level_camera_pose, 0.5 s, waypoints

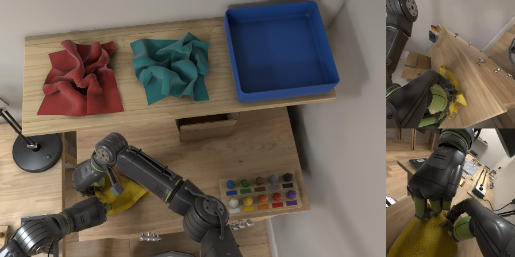R -280 1022 152, 5 99 -13, -94 0 -35, 3, tips 16 39 123, 24 59 125, 7 56 124, -10 42 56, -22 42 51. L -267 1014 91, -7 93 37, -98 1 -21, 1, tips 14 -39 124, 25 -53 125, 6 -57 124, -10 -43 56, -22 -42 51. Base. Camera 1044, 1 95 32, 100 -1 0
R430755288505599487406500465003t500500500i500500500m500500500r500500500l500500500 L433754273493593537402501479001t500500500i500500500m500500500r500500500l500500500 B500500500

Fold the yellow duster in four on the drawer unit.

R432747287504599489405500468000t502524489i497486495m499488494 L435745270494593536402501480000t504471486i496514494m499511495l501501500
